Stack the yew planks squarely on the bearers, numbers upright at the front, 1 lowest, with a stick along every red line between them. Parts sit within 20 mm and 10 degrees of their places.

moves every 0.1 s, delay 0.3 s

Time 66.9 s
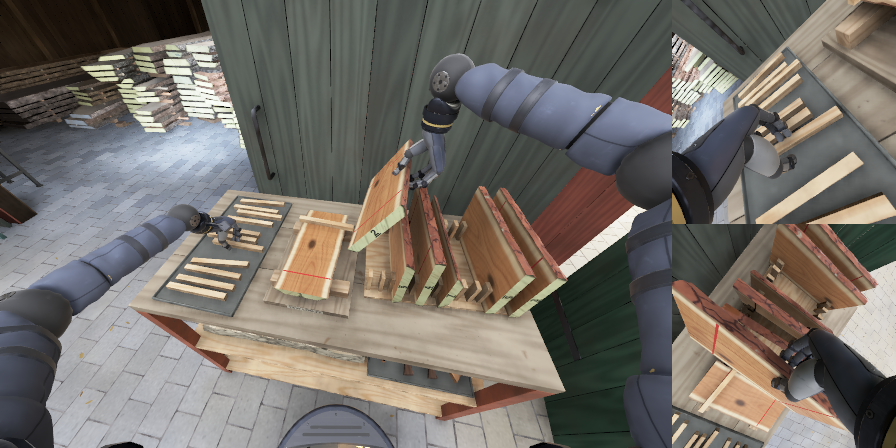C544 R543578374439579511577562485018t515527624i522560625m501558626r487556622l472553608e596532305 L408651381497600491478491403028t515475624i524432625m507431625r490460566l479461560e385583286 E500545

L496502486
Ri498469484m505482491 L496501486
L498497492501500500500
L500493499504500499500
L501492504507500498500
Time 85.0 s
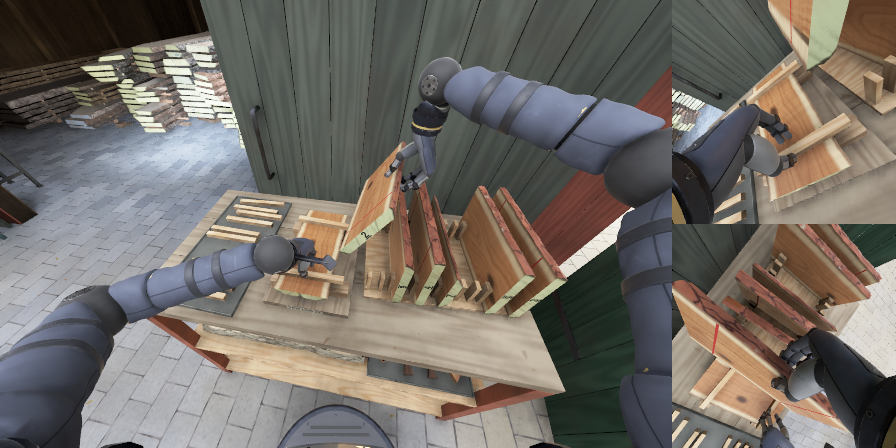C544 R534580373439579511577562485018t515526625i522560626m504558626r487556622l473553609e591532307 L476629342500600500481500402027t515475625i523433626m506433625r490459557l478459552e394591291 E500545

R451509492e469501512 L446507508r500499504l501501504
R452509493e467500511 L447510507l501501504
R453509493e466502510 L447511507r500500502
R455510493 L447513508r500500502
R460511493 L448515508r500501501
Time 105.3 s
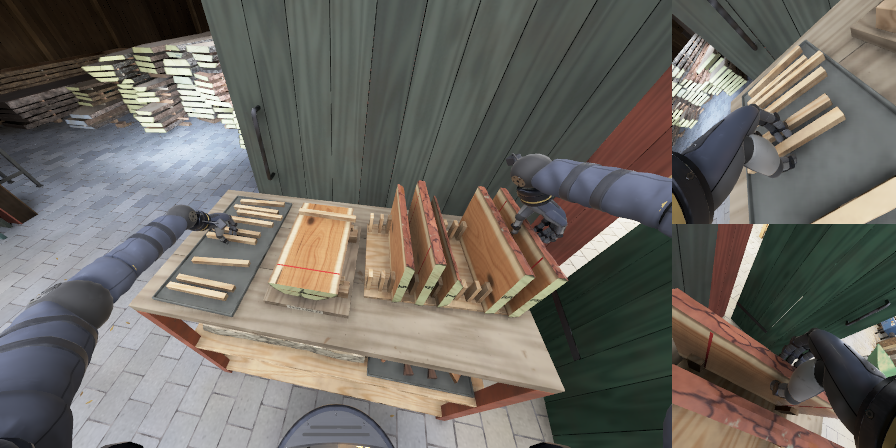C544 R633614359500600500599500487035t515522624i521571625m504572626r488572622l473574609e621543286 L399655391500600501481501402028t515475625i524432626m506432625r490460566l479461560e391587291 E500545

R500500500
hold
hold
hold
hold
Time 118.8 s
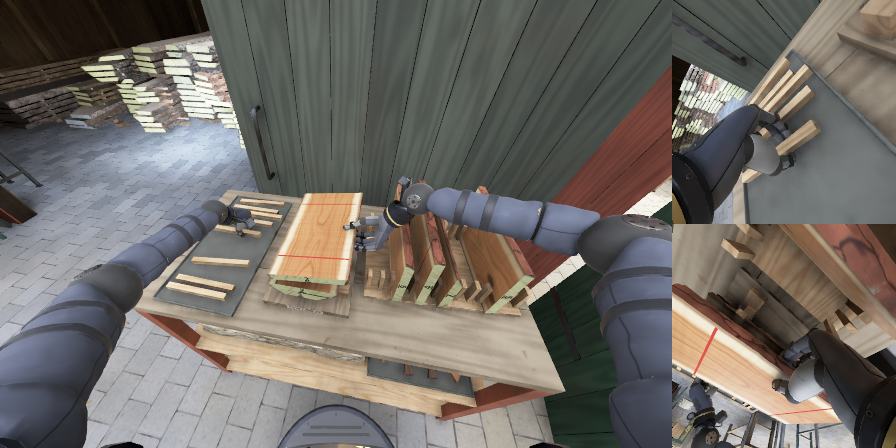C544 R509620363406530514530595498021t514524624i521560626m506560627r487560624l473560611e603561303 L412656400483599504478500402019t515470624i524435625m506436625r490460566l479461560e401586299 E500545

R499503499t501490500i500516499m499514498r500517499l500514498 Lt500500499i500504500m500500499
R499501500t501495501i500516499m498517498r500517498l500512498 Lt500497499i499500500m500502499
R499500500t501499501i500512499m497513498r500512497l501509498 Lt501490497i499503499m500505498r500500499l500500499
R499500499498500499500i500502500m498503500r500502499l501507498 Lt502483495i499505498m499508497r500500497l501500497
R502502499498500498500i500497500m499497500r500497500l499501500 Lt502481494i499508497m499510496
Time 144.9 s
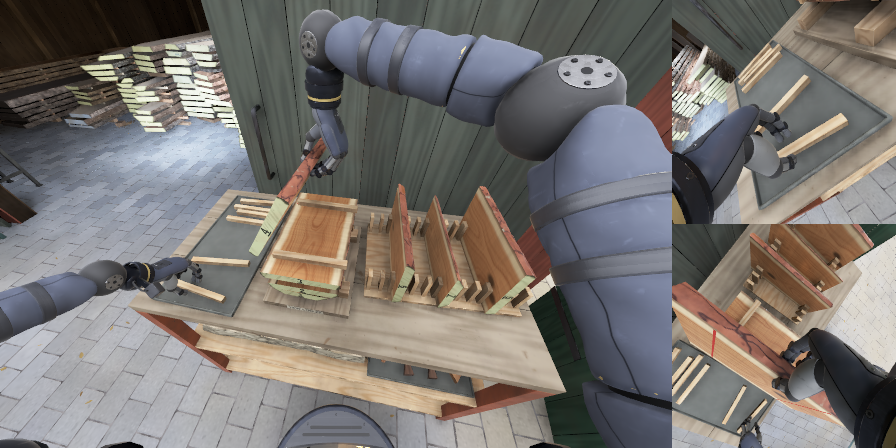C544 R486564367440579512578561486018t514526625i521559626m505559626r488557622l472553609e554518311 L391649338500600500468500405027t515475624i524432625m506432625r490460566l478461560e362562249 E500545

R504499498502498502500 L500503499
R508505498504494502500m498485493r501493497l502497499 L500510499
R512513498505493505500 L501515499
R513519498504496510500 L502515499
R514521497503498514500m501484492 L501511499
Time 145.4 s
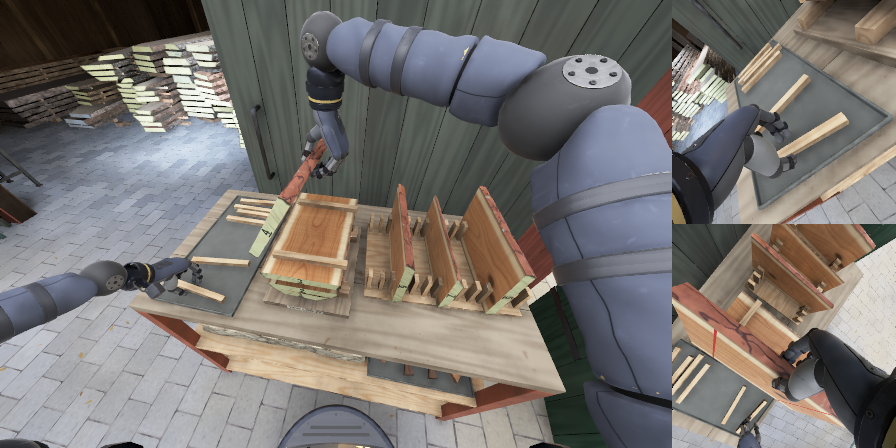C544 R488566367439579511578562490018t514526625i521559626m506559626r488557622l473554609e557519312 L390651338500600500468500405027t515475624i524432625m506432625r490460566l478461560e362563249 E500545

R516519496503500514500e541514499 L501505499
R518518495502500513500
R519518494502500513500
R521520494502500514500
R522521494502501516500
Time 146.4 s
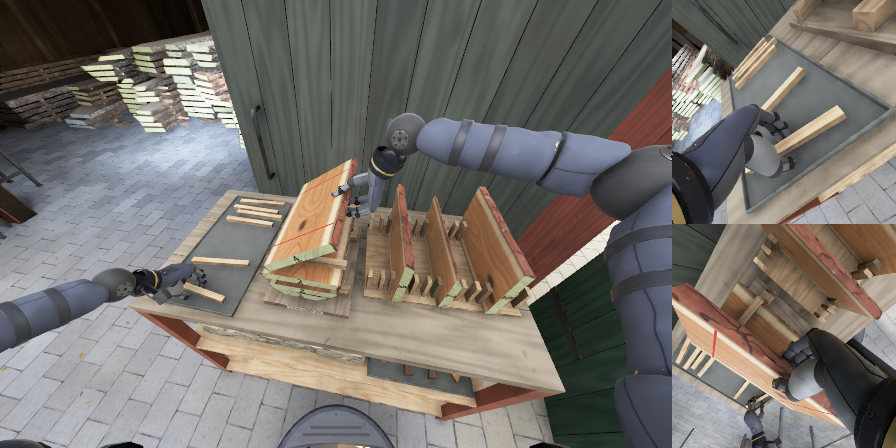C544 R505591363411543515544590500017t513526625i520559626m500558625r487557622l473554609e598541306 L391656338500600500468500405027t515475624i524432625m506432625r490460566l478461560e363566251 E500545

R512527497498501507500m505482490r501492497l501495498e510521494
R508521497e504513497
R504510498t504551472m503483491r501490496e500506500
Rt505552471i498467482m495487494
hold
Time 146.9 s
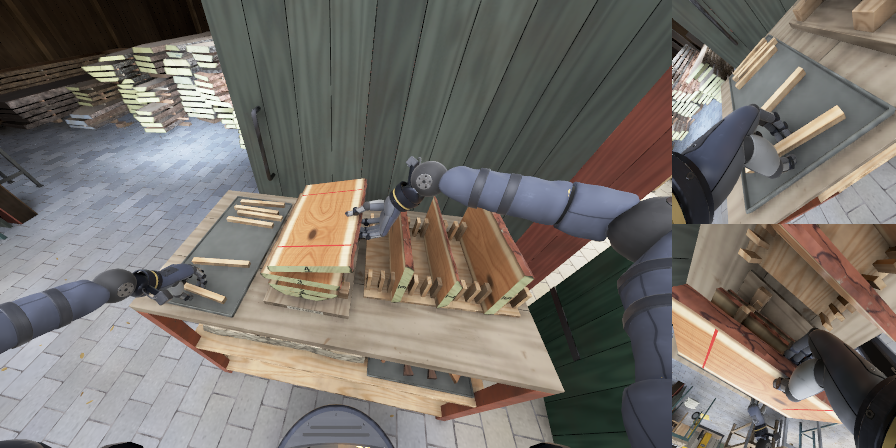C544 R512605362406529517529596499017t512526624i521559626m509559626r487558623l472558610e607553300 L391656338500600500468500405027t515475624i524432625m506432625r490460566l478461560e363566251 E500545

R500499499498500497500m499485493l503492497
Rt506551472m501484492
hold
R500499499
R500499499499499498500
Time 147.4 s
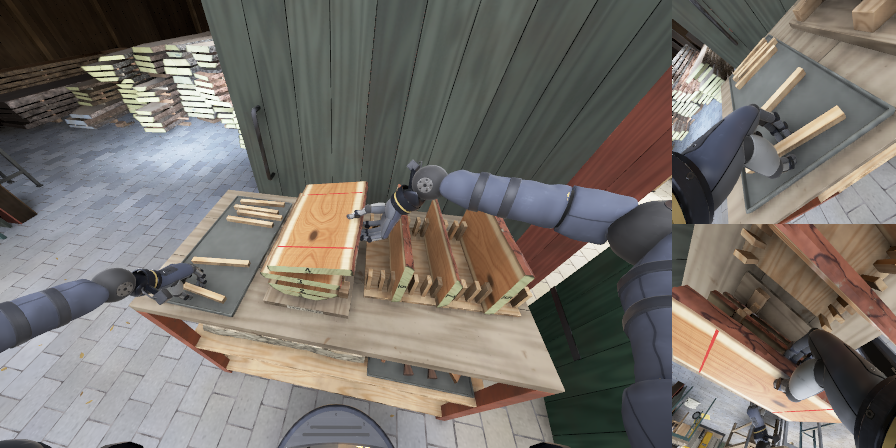C544 R512606362406530517530595498017t511527624i521559626m505559626r487558623l472558610e607553301 L391656338500600500468500405027t515475624i524432625m506432625r490460566l478461560e363566251 E500545

L500500500
Rt507551472m499485492r501489495l503492497
R500500500498500498500
hold
R500499499
R500500499500500500500t505543482i499475488m501488495r502491497l503495498 Lt500496500i500503500m500504500
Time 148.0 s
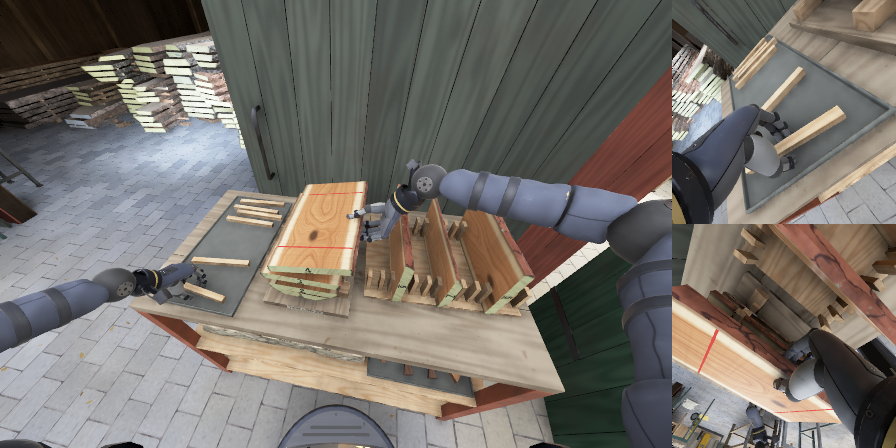C544 R512606362406530516530595498017t511526624i521559626m504559626r486558623l472559610e607553301 L391656338500600500468500405027t515475624i524432625m506432625r490460566l478461560e363566251 E500545

R499503499t501515496i500491497m500496498r501497499l501498499 L500499500i500504500m500505500
R499506499t500499500i500501500m500501500r500501500l500501500 L500498500t500496500
R499507499498500498500t500498500i500502500m499502500r500502500l500502500 Lt500496500i500504500m500505500
R500507499t500497500i500502500m500503500r500503499l500503500 Li500504500m500505500
R499506499t500496499i500503499m500503499r500503499l500503500 Lt500497500i500504500m500505500
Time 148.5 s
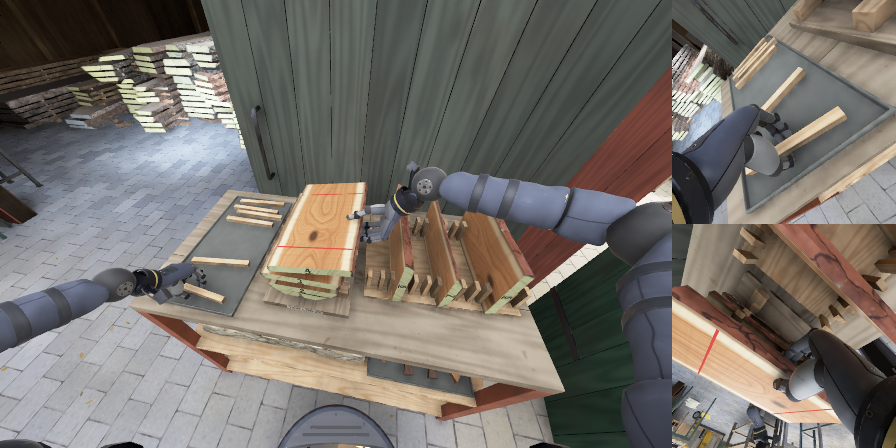C544 R512608362406529517530596498020t512526624i521560627m504560626r487560624l472560610e607554301 L391656339500600500468500405020t515471624i524436625m506436625r490460566l478461560e362566251 E500545

R499505500499500500500t502492500i500511499m500510499r500515499l500510499 Lt500501500i500504500m501500500
R499503500t503492500i500516498m500515498r500514498l501515499 Lt500499499i499500500m500501499
R499501500499500500500t503496501i500515498m500514498r501512497l501513498 Lt501492498i499502499m500504498r500500499l501499499
R500500500498501500500t502499500i500509498m500509498r501504498l502508498 Lt502484496i499504498m499507497r500500497l501500497
R501502499t501501500i500499500m500501500r501500500l501504499 Lt502482495i499507498m499509497
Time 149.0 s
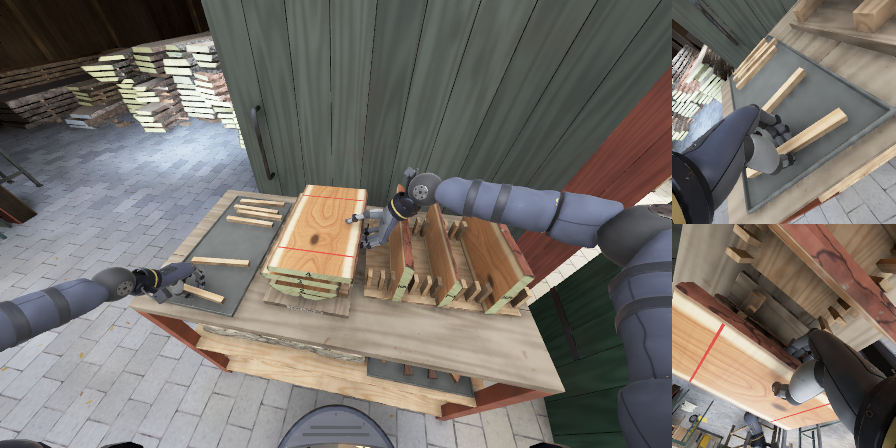C544 R511612362406531516530595497040t513518624i521573626m504573626r486574623l472576609e606556301 L391656339500600500468500405016t515471624i524439625m507439625r490460566l478461560e363566251 E500545

R507504498499500496500i500495501m500496501l500498501 Lr500500497l501500497
R514504497499500493500r500498501l499495501 Li499508497m500509496r500500497l501499497
R521499496498500492500 Lt501484495
R523494495498500491500r500499500 Lr500500497l500500498
R513486497499501493500 Lr500499497l500500498
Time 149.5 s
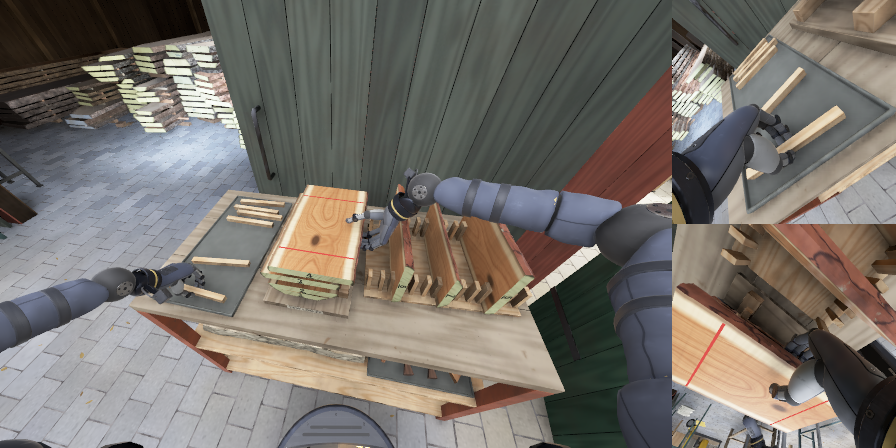C544 R514613362408536516535593494045t515517624i521577625m504577625r487577622l473581609e606554301 L391656339500600500468500405013t515468624i524439625m506440625r490460562l479461556e363566251 E500545

R500482499499501495500
R489487501499501497500e489487508
R483495503 Li499507498r500499498l500499498e500499501
R481499504500500499500
R481500504
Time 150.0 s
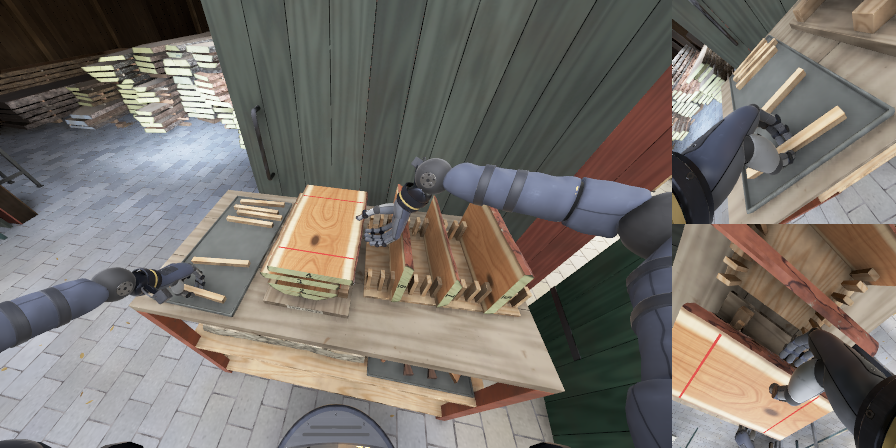C544 R518607361413546517545589491044t515517624i521576625m504576625r487576622l473579609e606547301 L391655339500600500468500405013t515468624i524440625m507440625r490459558l479460553e362565252 E500545

R488500502m500498500 Lt500484495r499499499l500499499
Ri501499500m500498500
Rm500499500
Ri500499500
R500500500
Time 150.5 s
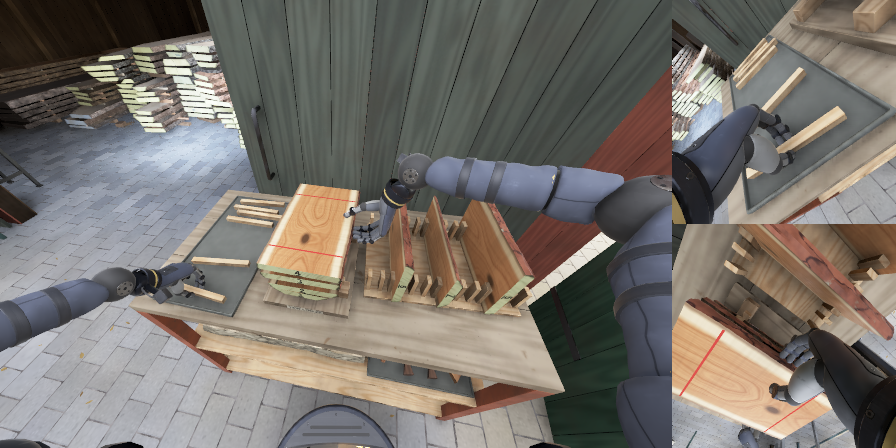C544 R512607362413547517546588491044t515517624i521576625m504576626r487576622l473579609e601547305 L391656339500600500468500405013t515468624i524439625m507440625r490458556l478459551e363565252 E500545

hold
hold
R500500501
hold
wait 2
R504495499499500495500t500501500i500499500r500494500l500493500 L500490500
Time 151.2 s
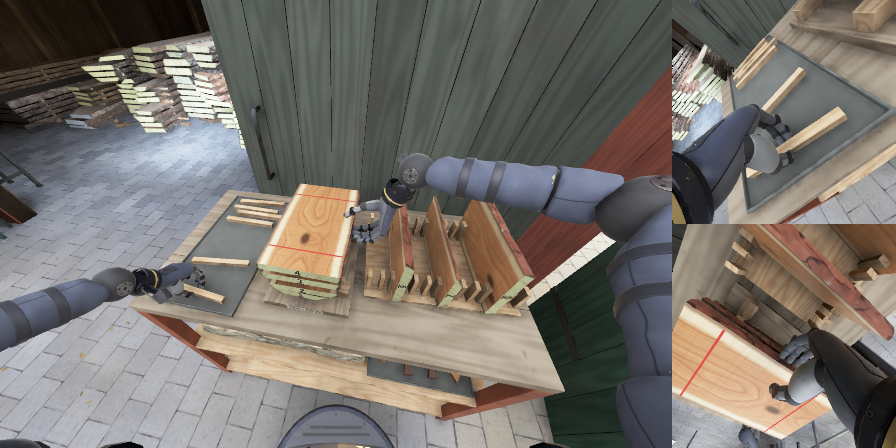C544 R512607363413547517546588491043t515517624i521575625m504576625r487576622l473579609e601547305 L391656339500600500468500405013t515468624i524439625m507440625r490458556l478459551e363565252 E500545

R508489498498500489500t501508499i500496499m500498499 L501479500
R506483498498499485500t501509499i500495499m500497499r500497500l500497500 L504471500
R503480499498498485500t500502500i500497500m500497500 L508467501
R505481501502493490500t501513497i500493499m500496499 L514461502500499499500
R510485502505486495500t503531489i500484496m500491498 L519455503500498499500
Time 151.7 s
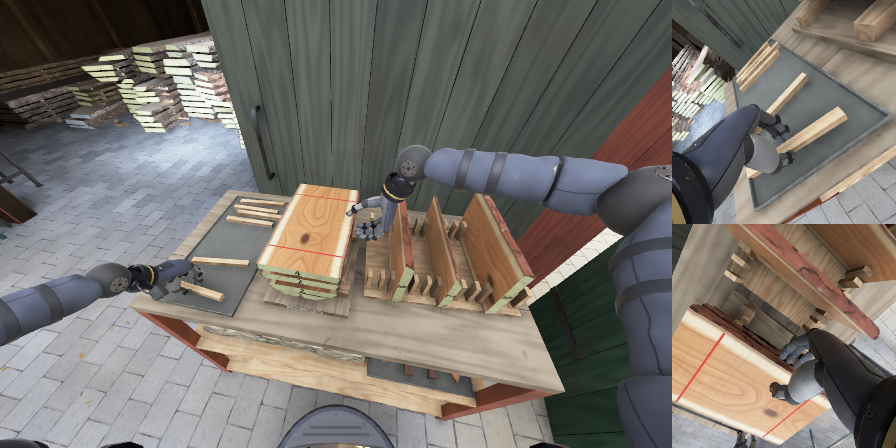C544 R514603362420559515558581490035t516523624i521572625m504574625r487571622l473573609e598541306 L391648339500600500468500405013t515468624i524440625m507440625r490458556l478459551e362562249 E500545

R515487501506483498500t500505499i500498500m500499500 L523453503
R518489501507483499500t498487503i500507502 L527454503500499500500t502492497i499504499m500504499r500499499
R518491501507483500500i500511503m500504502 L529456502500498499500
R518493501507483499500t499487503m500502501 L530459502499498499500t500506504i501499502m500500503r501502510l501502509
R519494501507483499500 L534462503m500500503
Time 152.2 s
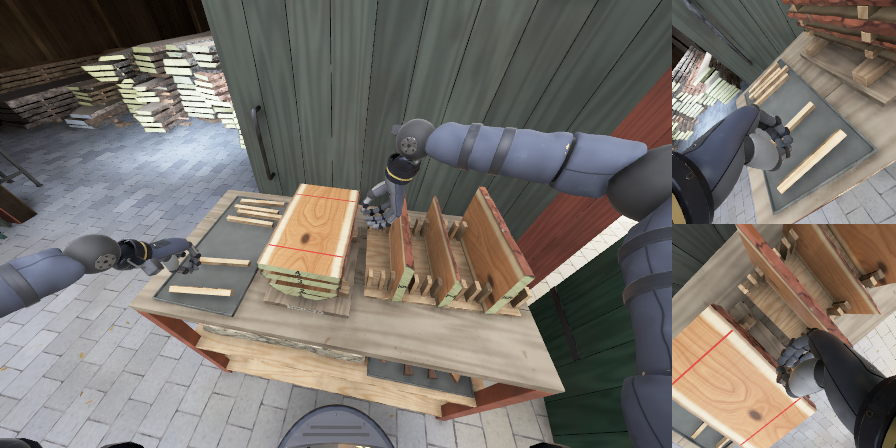C544 R520595362425566502566574511018t516535621i521566624m504570624r487572622l473574609e599537305 L402625340501600500470501405000t515455621i523445623m506447622r490457556l478459551e361557247 E500545

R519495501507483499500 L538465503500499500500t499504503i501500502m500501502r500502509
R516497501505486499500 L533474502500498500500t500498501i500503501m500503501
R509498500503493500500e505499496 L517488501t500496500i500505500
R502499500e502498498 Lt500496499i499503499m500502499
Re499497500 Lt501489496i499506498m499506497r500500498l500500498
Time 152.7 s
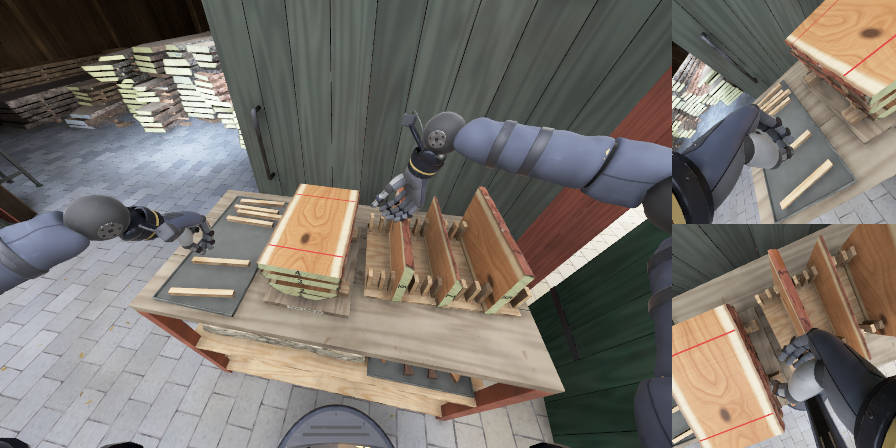C544 R530592362428568487559570540034t515522624i521571625m504571625r487572622l473574609e606538300 L420605341501600500473500404000t515460624i524445626m506448626r490460566l479461560e362559255 E500545

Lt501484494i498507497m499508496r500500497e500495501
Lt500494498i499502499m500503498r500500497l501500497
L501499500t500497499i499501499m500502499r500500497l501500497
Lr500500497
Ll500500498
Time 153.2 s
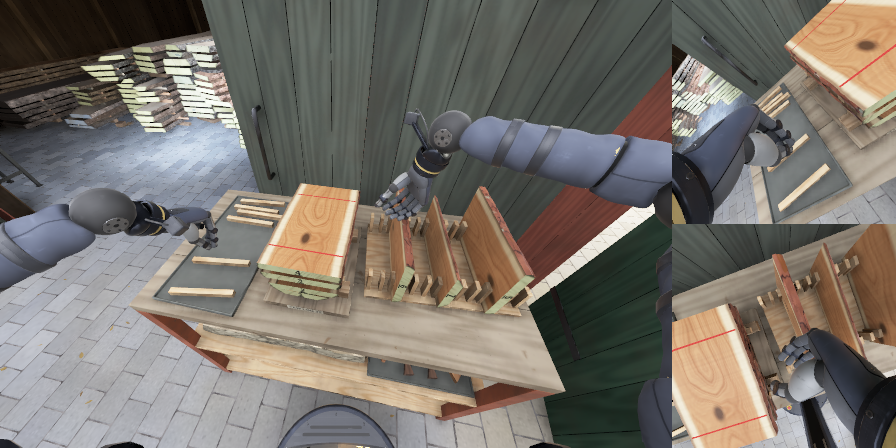C544 R531592362428568487559570541034t515522624i521571625m504571625r487572622l473574609e607537299 L421605341502600500474500404000t515456624i523449625m506450625r490460564l479461558e363558256 E500545

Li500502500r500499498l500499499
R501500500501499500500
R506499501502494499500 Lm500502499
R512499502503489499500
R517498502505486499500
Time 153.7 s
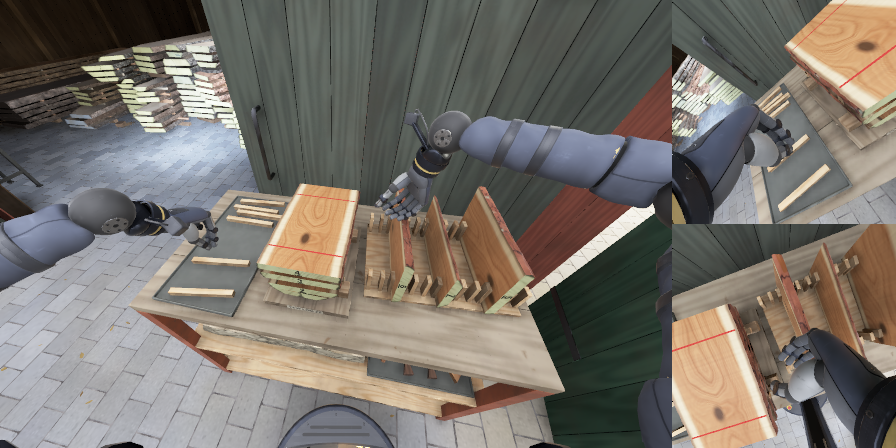C544 R531592362428568487558570542034t515522624i521571625m504571625r487572622l473574609e607537299 L421605341502600500473500404000t515457624i524448625m506450625r490459560l479460555e363558255 E500545

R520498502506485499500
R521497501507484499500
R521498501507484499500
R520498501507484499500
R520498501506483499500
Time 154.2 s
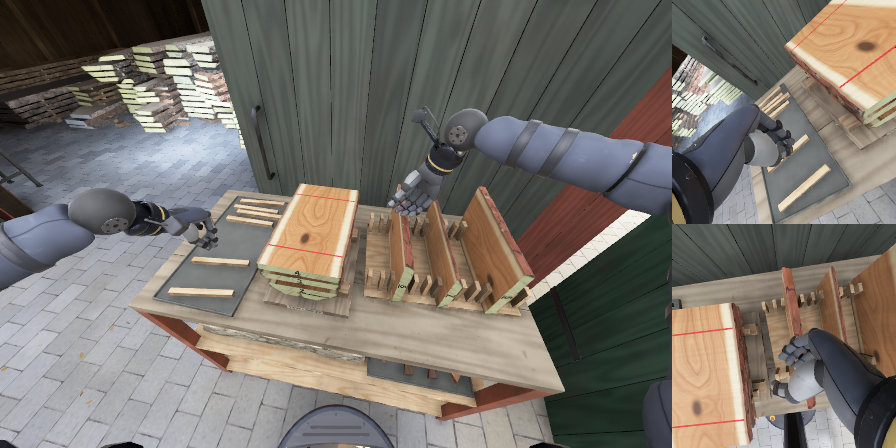C544 R540591362434571476546563562034t515522624i521571625m504571625r487572622l473574609e612539295 L421605341502600500473500404000t515457624i524448626m506449625r490459560l479460555e362558255 E500545

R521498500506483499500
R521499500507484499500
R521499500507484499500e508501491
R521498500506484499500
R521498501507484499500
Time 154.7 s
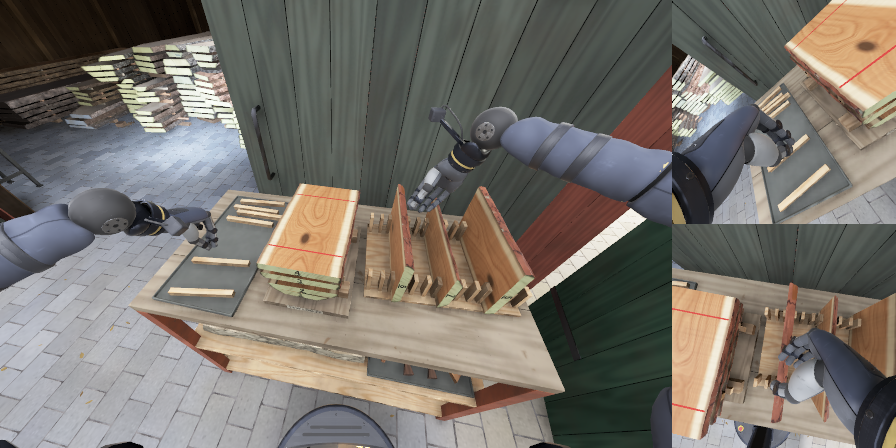C544 R552590362445576466525554581034t515522624i521571625m504571625r487572622l473574609e617542290 L421605341502600500473500404000t515457624i524448626m506449625r490459560l479460555e363558255 E500545

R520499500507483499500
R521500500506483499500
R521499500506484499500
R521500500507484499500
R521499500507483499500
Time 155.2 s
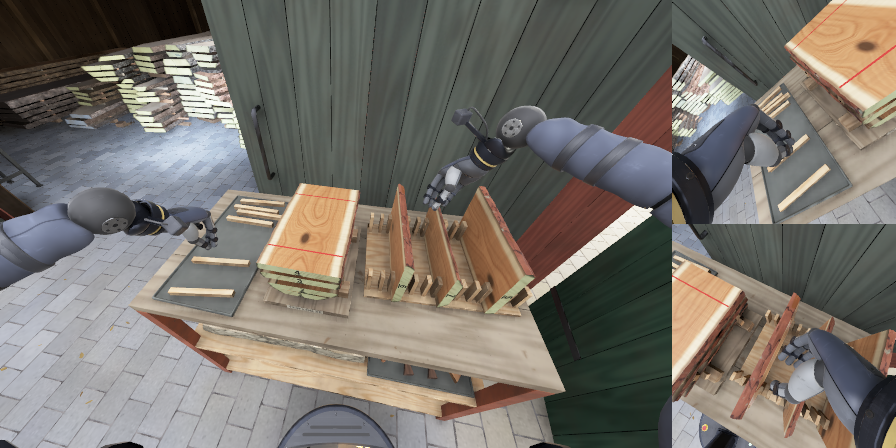C544 R563590362458582461499543590034t515522624i521571625m504571625r487572622l473574609e620544287 L421604341502600500473500404000t515457624i524448626m506449625r490459560l479460555e362558255 E500545

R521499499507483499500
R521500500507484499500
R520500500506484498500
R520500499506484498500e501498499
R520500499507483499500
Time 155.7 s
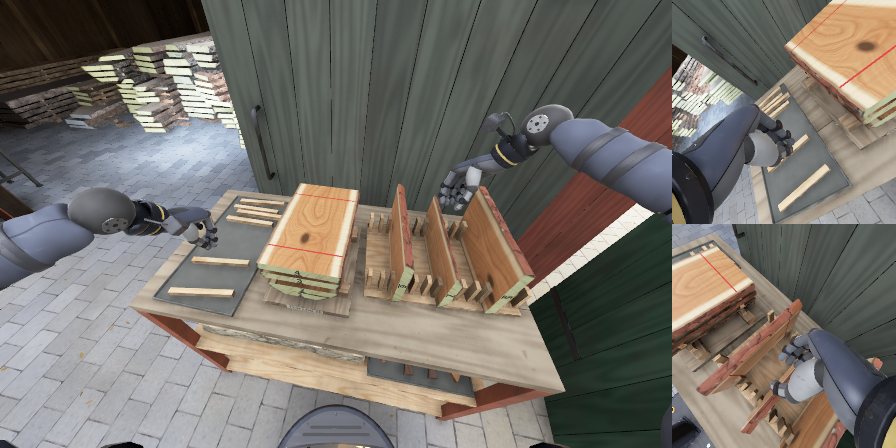C544 R576590362472588461471531591034t515522624i521571625m504571625r487572622l473574609e622546284 L421604341502600500473500404000t515457624i524448626m506449625r490459560l479460555e362558255 E500545

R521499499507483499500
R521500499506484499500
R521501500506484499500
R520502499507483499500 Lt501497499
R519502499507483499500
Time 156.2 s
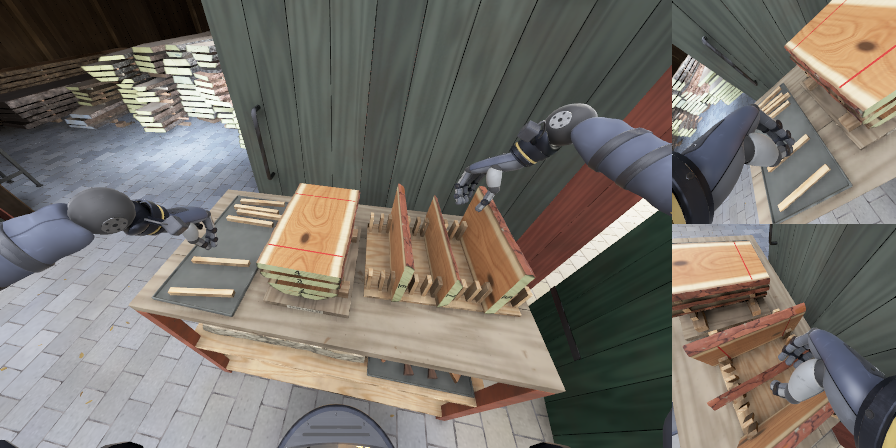C544 R587590362486593465445522581034t515522624i521571625m504571625r487572622l473574609e623547283 L421604341502600500473500404000t515457624i524448626m506449625r490459560l479460555e362558255 E500545

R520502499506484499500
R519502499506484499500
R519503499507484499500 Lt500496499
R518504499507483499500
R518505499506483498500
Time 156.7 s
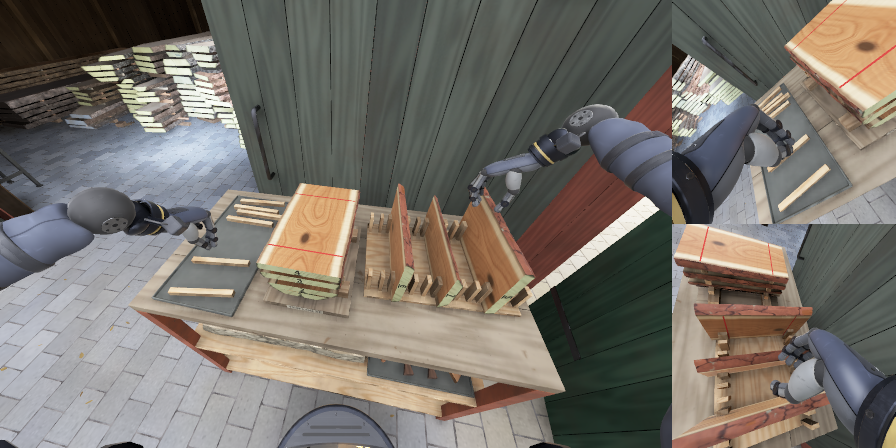C544 R599591362497597474423514562034t515522624i521571625m504571625r487572622l473574609e623549284 L421604341502600500473500404000t516458624i524448626m506450625r490459560l479460555e362558255 E500545

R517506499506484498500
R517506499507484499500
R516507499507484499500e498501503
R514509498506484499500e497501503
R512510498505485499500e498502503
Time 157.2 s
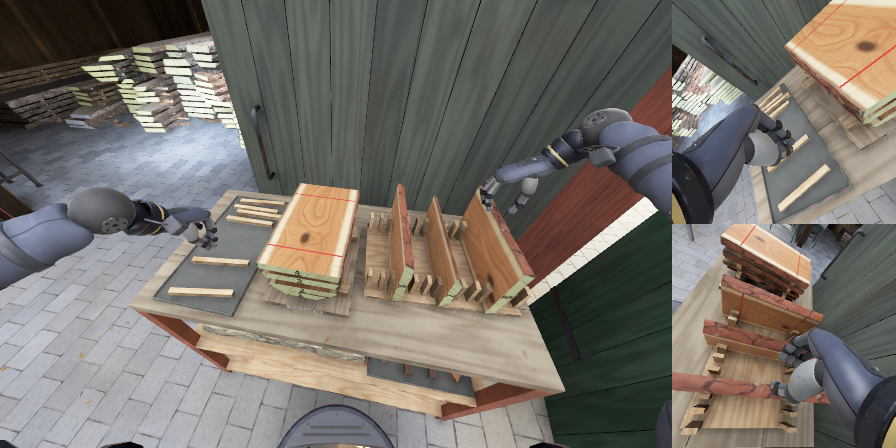C544 R609594362505599487407509537034t515522624i521571625m504571625r487572622l473574609e622551285 L421604341502600500473500404000t515457624i524448626m506449625r490459560l479460555e362558255 E500545

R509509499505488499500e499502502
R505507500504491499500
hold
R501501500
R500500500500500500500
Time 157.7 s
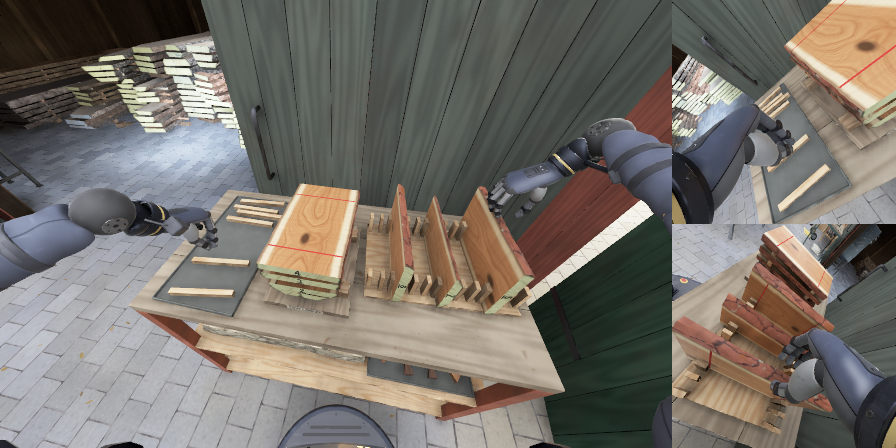C544 R615599362508600499401508514034t515522624i521571625m504571625r487572622l473574609e621552286 L421605341502600500473500404000t515457624i524448626m506449625r490459560l479460555e362558255 E500545

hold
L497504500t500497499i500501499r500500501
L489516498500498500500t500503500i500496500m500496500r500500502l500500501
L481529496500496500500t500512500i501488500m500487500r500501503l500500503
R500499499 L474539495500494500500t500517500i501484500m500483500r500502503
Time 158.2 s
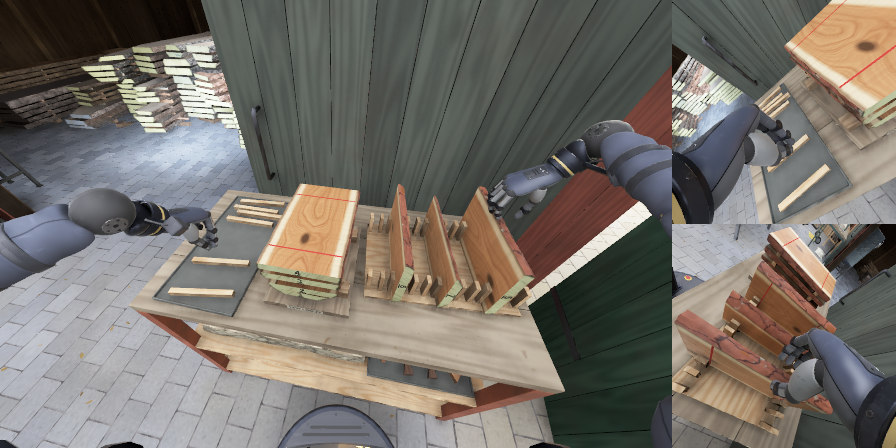C544 R615599362509600499401509513034t515522624i521571625m504571625r487572622l473574609e621552287 L420605341502600500473500404000t515457624i524448625m506449625r490459560l479460555e362558255 E500545

L471544495500494501500i500487500r500501503
L470546495500493501500l500500502
L470546495501493501500i499498500
L471547495501493501500r500499501l500501501
L475545495500493500500r500499501
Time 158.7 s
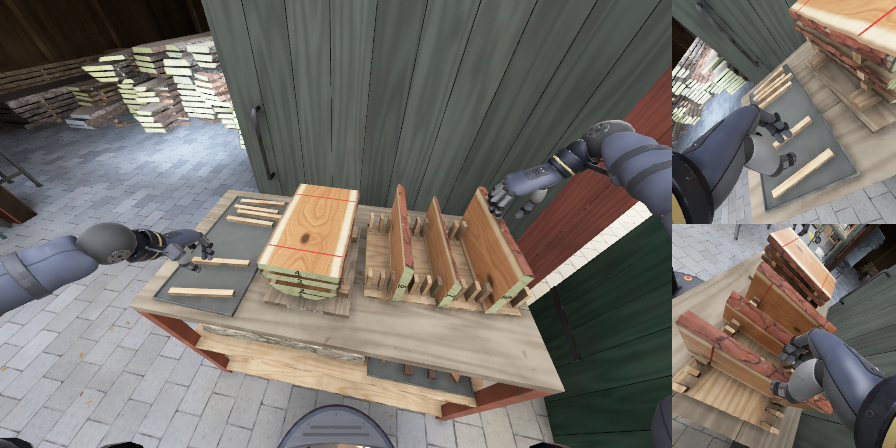C544 R615599362509600499401509513034t515522624i521571625m504571625r487572622l473574609e621552287 L407626339501600499484500401026t515474624i524432625m506432625r490461565l479460558e361558249 E500545

L481539496500494500500
L488528498500496501500l501501501
L495514499
hold
L500499500
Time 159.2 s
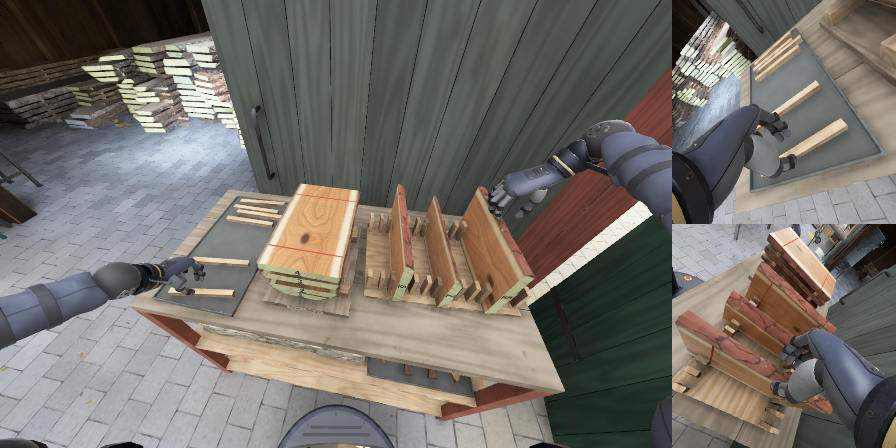C544 R615599362509600499401509513034t515522624i521571625m504571625r487572622l473574609e621552287 L395648337500600500495500400028t515475624i524432625m506432625r490460566l479461559e362562249 E500545

hold
L500502500
L500509501
L501515500
L501517500500499500500
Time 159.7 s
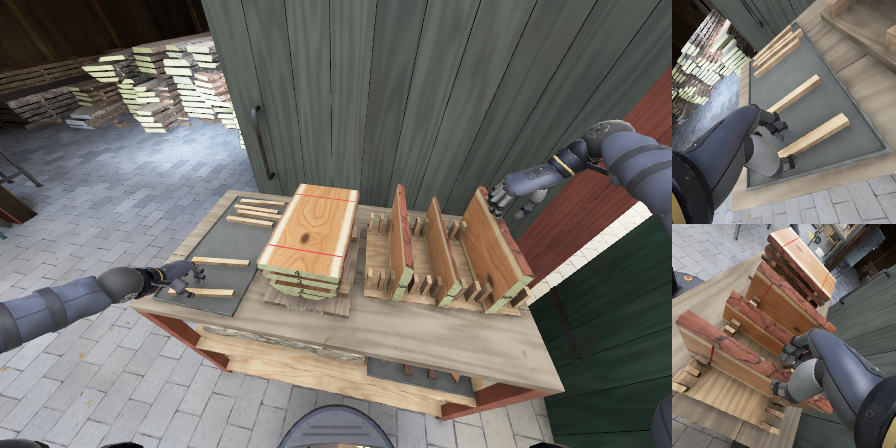C544 R615599362509600499401509513034t515522624i521571625m504571625r487572622l473574609e621552287 L394649337500600500495500400028t515475624i524432625m506432625r490460566l479461560e362563249 E500545

L500514500
R500500500 L500507500
hold
hold
L500499500t500499500i500501500m500502500
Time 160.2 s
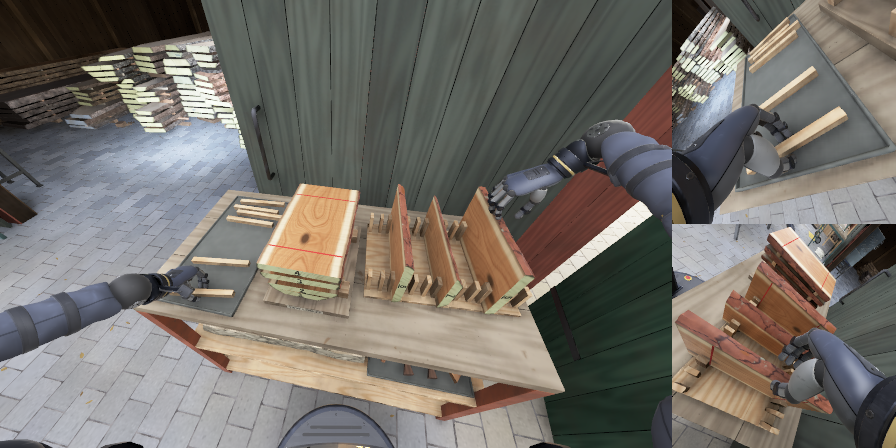C544 R615599362509600499401509513034t515522624i521571625m504571625r487572622l473574609e621552287 L395656337500600500496500400028t515475624i524432625m506432625r490460566l479461560e363566251 E500545

Lt500496500i500505500m500505500
L500499500m500505500
L500499500t500496500i500505500m500505500
Lt499496500i500505500m500505500
Li500505500m500505500
Lt500496500i500505500m500506500
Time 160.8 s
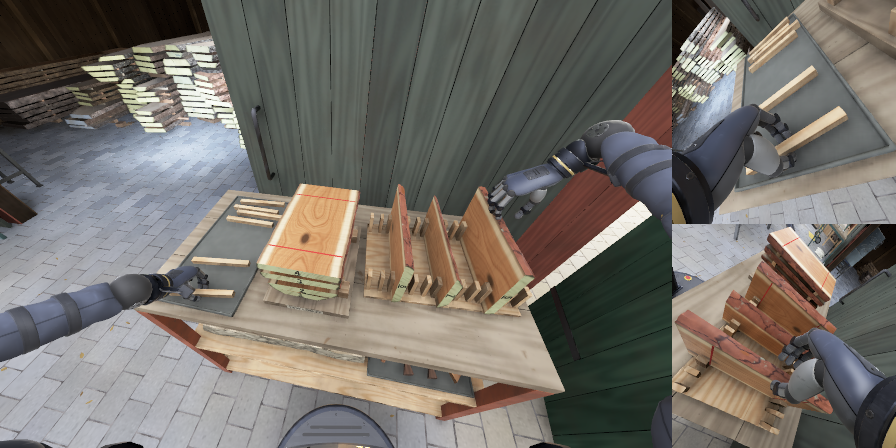C544 R615599362509600499401509513034t515522624i521571625m504571625r487572622l473574609e621552287 L395656337500600500496500400019t516471624i524436625m506437625r490460566l479461560e363566251 E500545

Lt500498499i500501499m500502499
Lt501490497i499503498m500504497r500500498l500499498
L500499500t502484495i499506498m500506496r500500497l500500497
L500490500t502482495i499507498m499508497
L501478500t501484495i499508498m499508497r500500497l501500497
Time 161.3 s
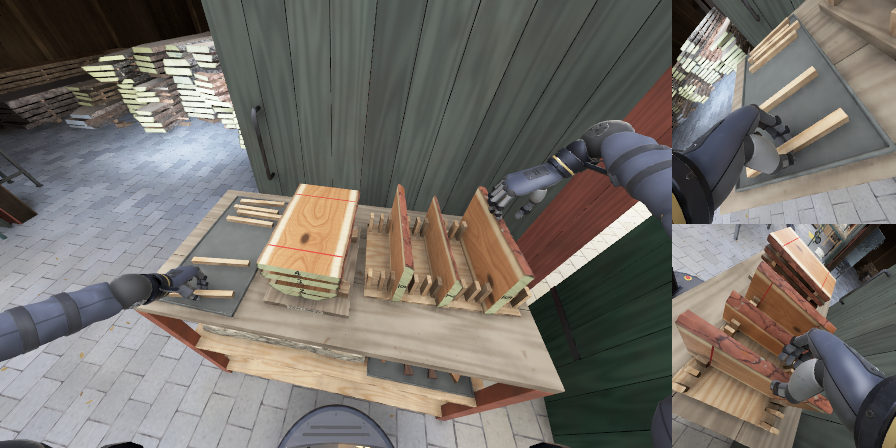C544 R615599362509600499401509513034t515522624i521571625m504571625r487572622l473574609e621552287 L395656337500600500496500400015t515470624i524440625m506440626r490460566l479461560e363566251 E500545

L504469500500501500500t501484495r500500497
L509462501500502499500m500509496l501499498
L515455503r500500497l500500498
L519451504500501499500
L523450504500502499500r500500497l500500498
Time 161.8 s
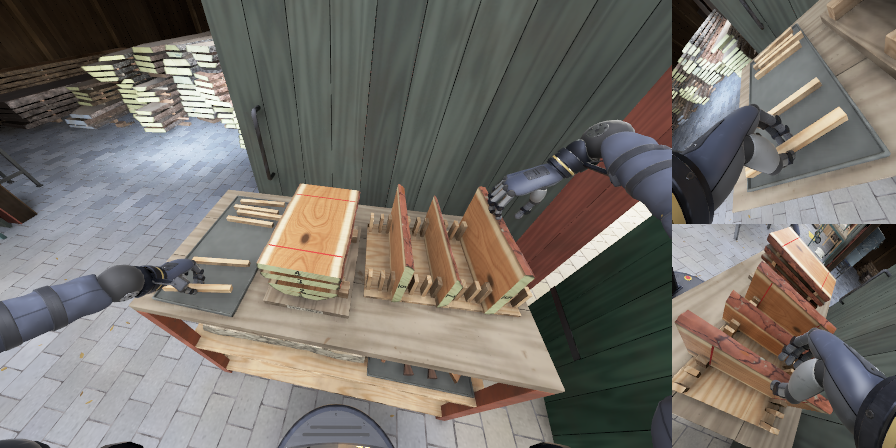C544 R615599362509600499401509513034t515522624i521571625m504571625r487572622l473574609e621552287 L397644337501600500495500400013t515468624i524440625m506440625r491460561l479461555e361561248 E500545

L527451504500502499500
L530454503500502499500
L534457503500502500500r499499499l500499499
L538460504500502500500e505503525
L541463504500502500500e506505529
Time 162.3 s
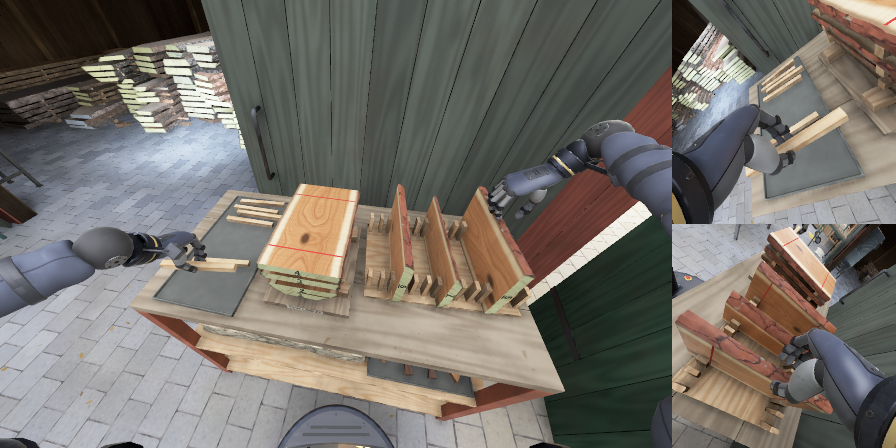C544 R615599362509600499401509513034t515522624i521571625m504571625r487572622l473574609e621552287 L410617339502600500492501400013t515468624i524440625m507440625r491460558l479460553e361557249 E500545

L545468503500502500500r500499499l500499499e510507536
L549475502499502500500e515511543
L551480502499503500500e519511546
L553485502r500499499e525510549
L554492501500502500500e529509548
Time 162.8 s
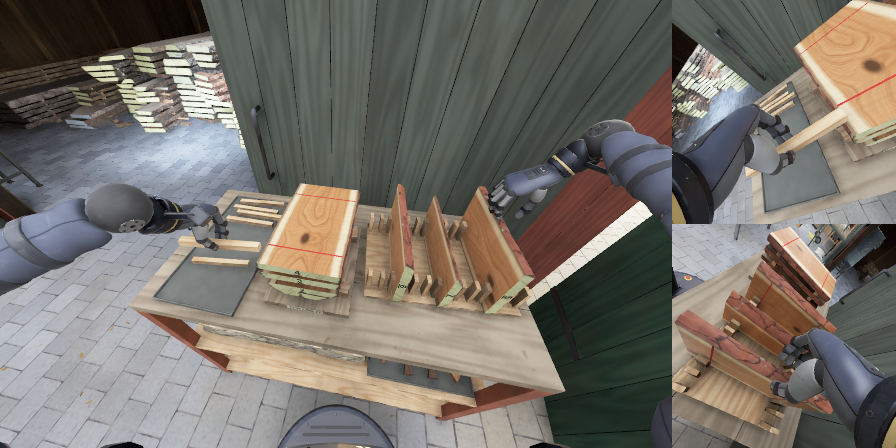C544 R615599362509600499401509513034t515522624i521571625m504571625r487572622l473574609e621552287 L433598341502600500488500401013t515468624i524440625m507440625r490459557l478459551e366561267 E500545

L555498501500503500500e535510547
L555504501500503500500e538510544
L553509501501502501500e540510540
L543516500501502501500e532511528
L530520499
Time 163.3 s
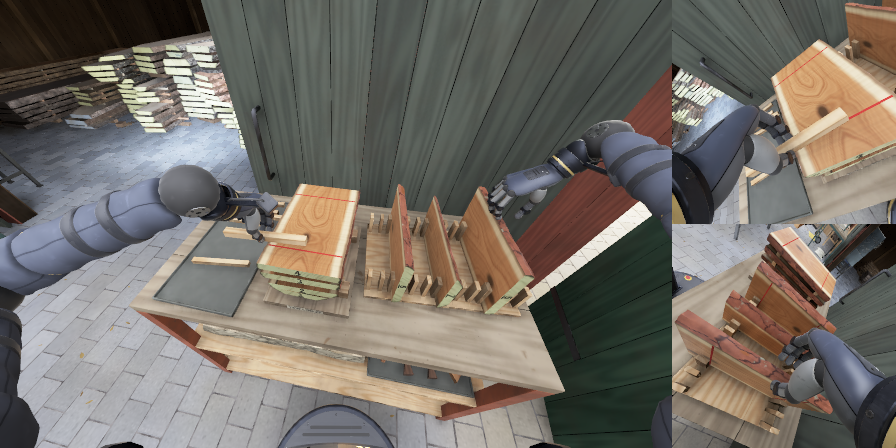C544 R615599362509600499401509513034t515522624i521571625m504571625r487572622l473574609e621552287 L463595341501600499483500401013t515468624i524440625m507440625r490458556l478459551e383567292 E500545

L515521499500501500500
L504520499
L499512500
L499504500
L500500500
